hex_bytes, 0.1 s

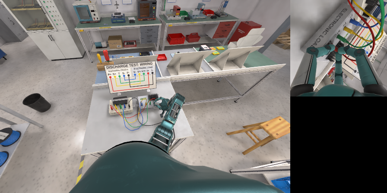R 84 708 489, -65 51 57, -30 -85 43, 8, tips 0 -20 152, 6 3 147, -8 5 150. Base. Camera 791, 0 79 61, 100 0 0

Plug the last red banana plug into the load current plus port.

80381D7EB7F78067FBFFF8008008008A286184E78084782D800800800
